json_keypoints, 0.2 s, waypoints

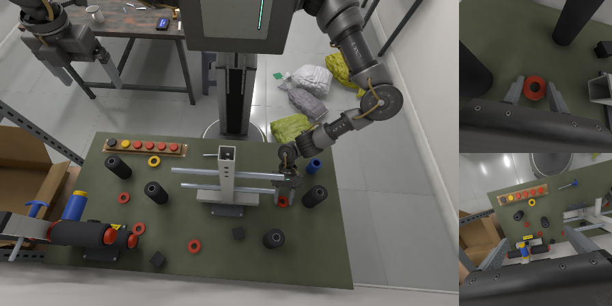R 472 -313 517, 0 0 -100, 0 100 0, 110. L 584 228 18, 71 0 -71, -1 -100 0, 46. Base. Camera 824 27 884, -45 -3 -89, -7 100 0
{"right": {"points": [472.3, -313.0, 636.8, 472.2, -377.9, 516.8, 472.2, -247.9, 516.9]}, "left": {"points": [499.7, 228.0, 102.6, 584.2, 194.6, 17.6, 584.6, 260.5, 17.7]}, "base": [0.0, 0.0, 0.000]}

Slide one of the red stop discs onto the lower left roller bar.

{"right": {"points": [472.2, -313.2, 636.8, 472.1, -378.1, 516.8, 472.2, -248.1, 516.9]}, "left": {"points": [498.0, 230.1, 117.8, 582.4, 199.7, 33.3, 582.3, 255.9, 31.7]}}
